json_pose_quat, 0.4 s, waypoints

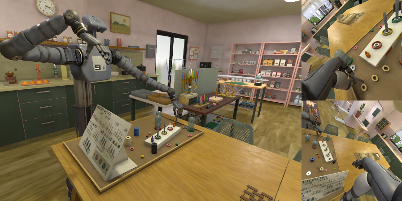R 446 -297 1325, 0 0 -100, 87 50 0, 96, tips 15 -12 123, 21 106 124, 4 106 125, -13 107 122, -28 104 102. L 626 386 860, 0 0 -100, -93 38 0, 0, tips 15 -37 125, 16 -59 126, 6 -43 74, -10 -40 66, -22 -40 59. Base. Camera 1123 -863 1361, -50 82 -27, 85 53 3
{"right": {"position": [0.446, -0.297, 1.325], "rotation": [0.001, 0.500, 0.866, -0.002], "gripper": 0.096, "thumb": [0.015, -0.012, 0.123], "index": [0.021, 0.106, 0.124], "middle": [0.004, 0.106, 0.125], "ring": [-0.013, 0.107, 0.122], "little": [-0.028, 0.104, 0.102]}, "left": {"position": [0.626, 0.386, 0.860], "rotation": [0.001, 0.557, -0.830, 0.000], "gripper": 0.000, "thumb": [0.015, -0.037, 0.125], "index": [0.016, -0.059, 0.126], "middle": [0.006, -0.043, 0.074], "ring": [-0.010, -0.040, 0.066], "little": [-0.022, -0.040, 0.059]}, "base": [0.000, 0.000, 0.000]}

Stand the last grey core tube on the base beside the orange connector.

{"right": {"position": [0.447, -0.297, 1.324]}, "left": {"position": [0.626, 0.384, 0.894], "rotation": [0.001, 0.555, -0.832, -0.002], "thumb": [0.016, -0.051, 0.120], "index": [0.018, -0.045, 0.120], "middle": [0.006, -0.044, 0.069], "ring": [-0.010, -0.040, 0.061], "little": [-0.021, -0.040, 0.056]}}
